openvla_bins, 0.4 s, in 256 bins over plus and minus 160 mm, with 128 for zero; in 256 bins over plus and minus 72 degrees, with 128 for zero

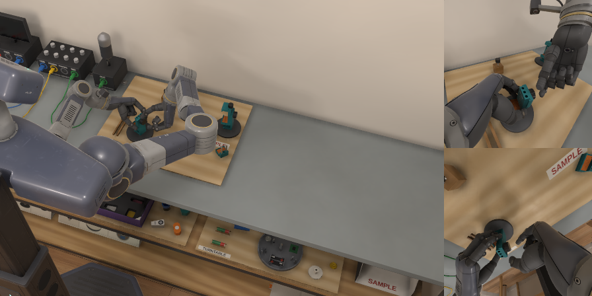R -262 -93 1770, -90 30 30, 42 74 53, 18, tips 15 23 124, 15 70 125, 6 44 74, -10 40 66, -21 39 59. L -298 -90 1824, 51 81 30, -63 59 -51, 28, tips 15 -24 124, 23 -66 125, 6 -68 125, -10 -43 56, -22 -42 51. Base. Camera 2255, 3 -63 -78

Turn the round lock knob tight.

126 126 127 151 129 92 48 128 128 128 128 128 128 128 128 128 128 128 128 128 128 128 128 128 128 128 128 128 33 128 128 128 128 128 128 128 128 128 128 128 128 128 128 128 128 128 128
